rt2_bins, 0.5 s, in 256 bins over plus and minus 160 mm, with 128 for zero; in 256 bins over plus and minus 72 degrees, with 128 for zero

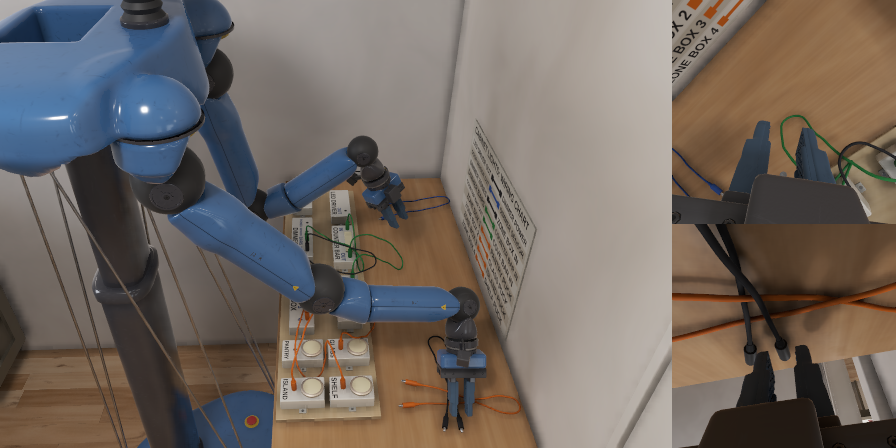R 610 -263 32, -2 -57 -82, 100 -3 0, 21. L 525 203 195, 44 -2 -90, -71 -61 -34, 25. Base. Camera 307 -972 1059, 4 80 -60, 100 -4 1

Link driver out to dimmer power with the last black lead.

0 128 121 118 128 128 128 203 128 128 128 128 128 128 186 128 128 128
